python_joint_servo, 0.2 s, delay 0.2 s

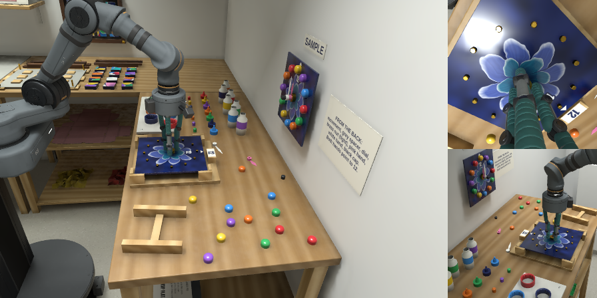R joints -38 53 29 94 -18 67 155, 556 -6 50, 0 0 -100, 16 99 0, 25. Torso joints 644. Camera 551 -884 591, 18 83 -52, 98 -17 6
arm.servo_j([-0.660, 0.930, 0.510, 1.632, -0.321, 1.170, 2.711])
arm.gripper.move(0.025)
torso.move(0.644)

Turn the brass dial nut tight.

arm.servo_j([-0.656, 0.932, 0.508, 1.635, -0.311, 1.169, 2.698])
arm.gripper.move(0.035)
